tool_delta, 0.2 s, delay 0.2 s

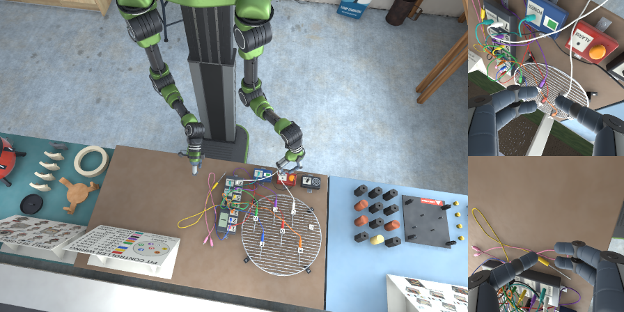R -197 1444 565, 0 96 -29, 6 29 95, 22, tips 0 -20 129, 12 20 131, -12 19 131. L 245 1349 513, -29 82 -50, 92 39 11, 23, tips 0 21 130, 12 -19 131, -12 -19 130. Base. Camera 2389, 0 91 41, 100 0 0

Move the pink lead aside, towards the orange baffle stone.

R433538541467500494501t500500500i500501500m500500500 L500500500500500500499t500500500i500500500m500500500 B500500500
